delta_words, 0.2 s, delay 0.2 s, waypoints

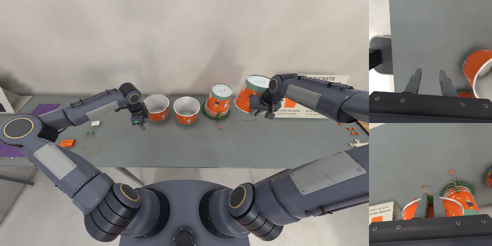R 352 508 421, 4 97 22, -98 0 20, 11. L -220 584 403, 0 100 0, 0 0 100, 36. Base. Head 0 54. Camera 777, 0 81 58, 100 0 0

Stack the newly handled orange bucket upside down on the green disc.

R right 31 down 8 tipaway 7 ccw 7 tipright 1 close 11 L left 1 tipright 1 B500499500 E500500
